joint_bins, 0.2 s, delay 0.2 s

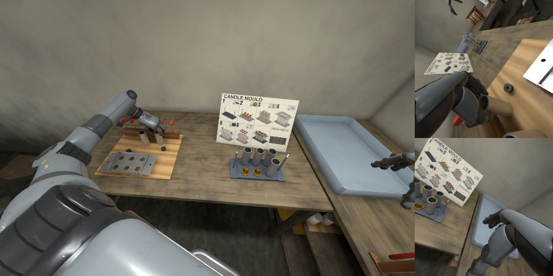R joints 2 89 6 130 73 -66 36, 515 -328 297, 0 -1 -100, 99 15 -1, 96, tips 17 -13 122, 29 106 123, 6 107 125, -18 107 121. L joints 13 68 -1 68 104 -80 -99, 517 565 110, 27 8 -96, -26 97 0, 31, tips 16 -22 123, 26 -70 125, 6 -70 125, -13 -40 60. Torso joints 629. Base. Head 27 45. Camera 123 38 647, 63 32 -70, 46 -89 0

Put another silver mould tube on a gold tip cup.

127 128 129 128 128 128 128 255 128 128 128 128 128 128 128 128 128 128 128 128 125 123 140 135 120 121 132 43 128 128 128 128 128 128 128 128 128 128 128 128 128 128 128 128 128 128
